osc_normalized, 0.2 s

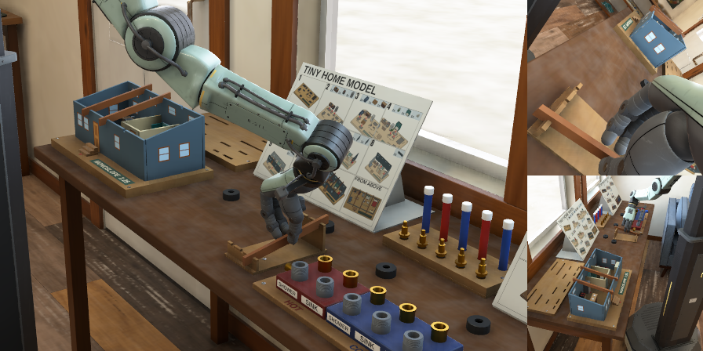R 525 166 42, 4 20 -98, -87 49 7, 13, tips 19 40 148, 31 73 150, 8 72 149, -13 48 79. Base. Camera 1100 -1196 721, -39 85 -36, 91 42 2

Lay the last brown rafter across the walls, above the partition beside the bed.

[0.001, 0.000, -0.021, 0.000, 0.000, 0.000, 0.77, 0.000, 0.000, 0.000, 0.000, 0.000, 0.000, 0.000, 0.000, 0.000, 0.000, 0.000, 0.000, 0.000, 0.000, 0.000]
